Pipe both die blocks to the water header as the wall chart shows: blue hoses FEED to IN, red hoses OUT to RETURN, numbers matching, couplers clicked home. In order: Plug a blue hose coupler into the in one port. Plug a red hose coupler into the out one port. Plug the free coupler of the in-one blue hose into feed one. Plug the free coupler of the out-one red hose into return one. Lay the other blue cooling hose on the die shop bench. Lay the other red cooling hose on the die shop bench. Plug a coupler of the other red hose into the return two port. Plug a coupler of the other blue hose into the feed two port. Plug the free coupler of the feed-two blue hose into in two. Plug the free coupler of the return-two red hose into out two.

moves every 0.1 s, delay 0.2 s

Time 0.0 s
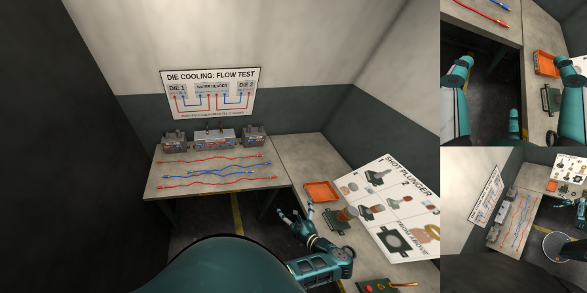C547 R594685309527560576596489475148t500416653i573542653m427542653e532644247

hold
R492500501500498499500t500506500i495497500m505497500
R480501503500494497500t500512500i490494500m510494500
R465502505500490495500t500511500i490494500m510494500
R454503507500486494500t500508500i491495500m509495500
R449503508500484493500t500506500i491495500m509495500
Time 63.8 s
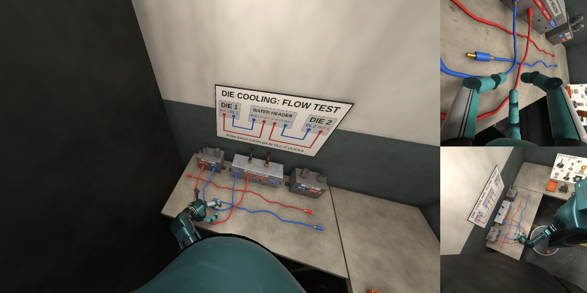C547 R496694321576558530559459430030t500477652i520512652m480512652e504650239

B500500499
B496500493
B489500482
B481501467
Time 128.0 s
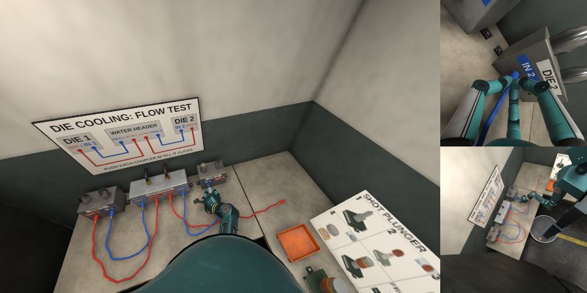C547 R485698350478540589579454540001t500489652i501501647m487507652e501650243

R495498516t500505498i503502502m507496497
R496498511
R498498505
R500499499
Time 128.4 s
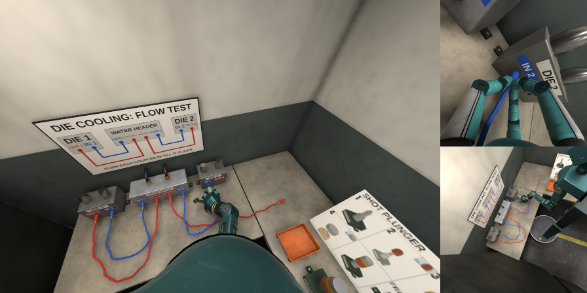C546 R484698351478540589579454540002t500489652i501501646m487508652e501650245

R502500494
R502500494i502501502m508495496
Rt500507497i500500501m509495496
Rt500508496i499499500m510494495
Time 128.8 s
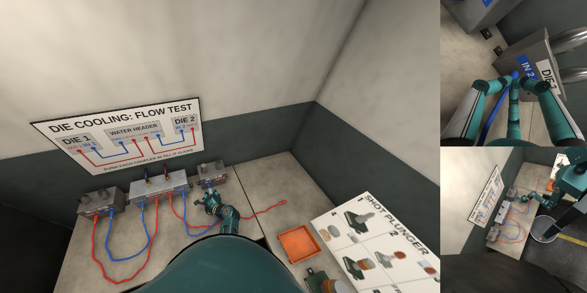C547 R486697347478538590579453539003t500488653i503502648m487507652e502650240

Rt500509495i497498498m511493494
R501501497t500510495i496498498m513493493
Rt500511494i496498497m513492492
R500500497
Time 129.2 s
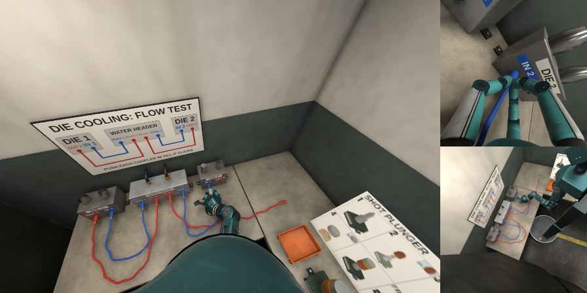C547 R486697347478538590579453539002t500489653i502501648m488507652e502650240

R499500499t500506496i501501500m508495495
R499500501t500496499i511506504m499501499
Rt500489500i517510505m492504500
R500499499t500488500i516509504m491505500
R502490492
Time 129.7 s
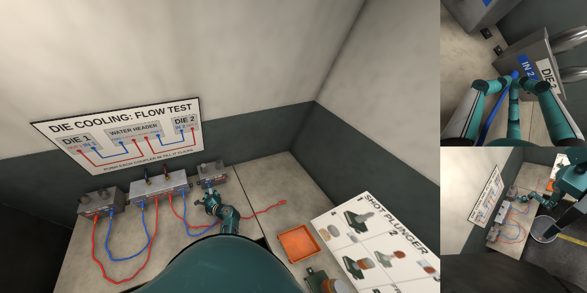C547 R486698348478538590579453539004t500488652i504502648m488507652e502650240

R506481484500501500500t500497501m497502501
R517479480499506500500
R528483482498512500500t500501500
R535492488498517500500
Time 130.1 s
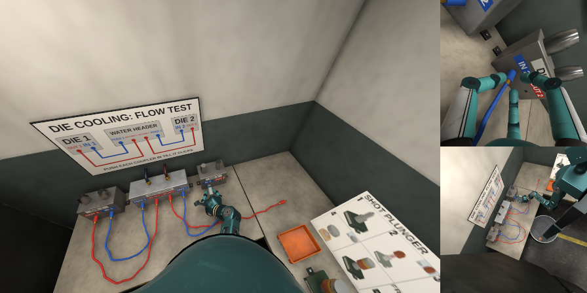C547 R487694345478538590579453539030t500476652i520511652m480512652e501649236

R537500493497519500500
R538504496497520500500
R538506496497519500500
R538506496497519500500
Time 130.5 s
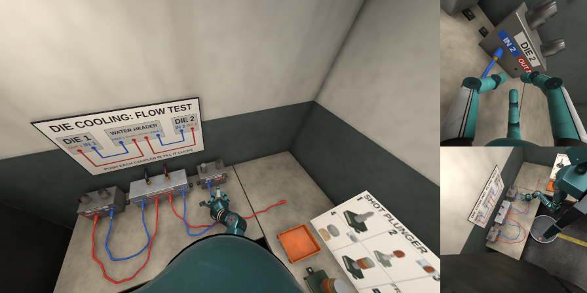C547 R500690340497541591586454523030t500477652i520512652m480512653e498649229

R539505495497520500500
R539505495497520501500
R539505495497520501500
R539505496498520501500
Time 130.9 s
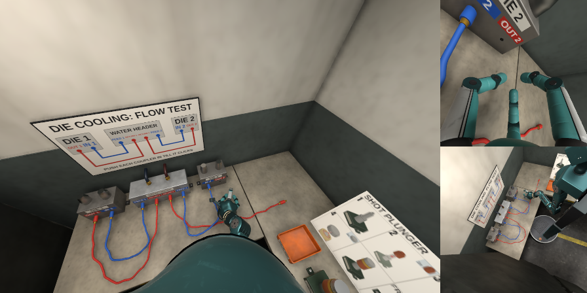C547 R517692337521546586589455501030t500477652i520512652m480512653e496648227

R539504495498520501500
R539504495497519501500
R539503495497519502500
R538503494498520502500
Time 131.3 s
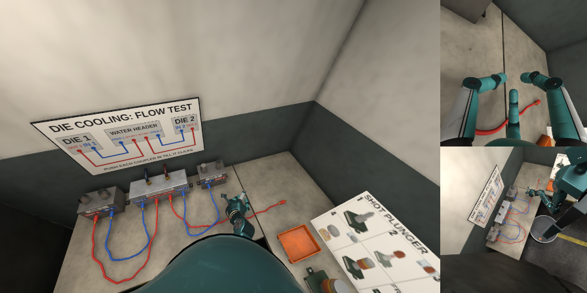C547 R532694335541549577588457481030t500477652i520512652m480512653e496649229

R537503494498520502500
R536503494498519502500
R536503495498519502500
R538503495498519502500
